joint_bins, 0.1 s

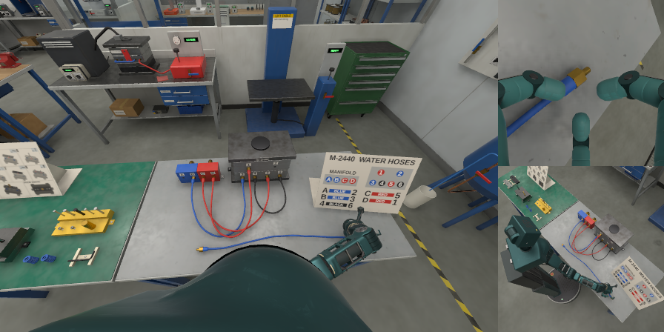R joints 51 21 72 26 -65 70, 428 -431 39, 13 -62 -78, -77 -55 31, 35, tips 0 -25 137, 22 13 137, -22 13 137. Torso joints 780. Base. Camera 103 17 819, 61 14 -78, 22 -98 0

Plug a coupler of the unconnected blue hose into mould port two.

126 131 118 125 138 133 60 128 128 128 128 128 128 128 128 128 128 128 128 128
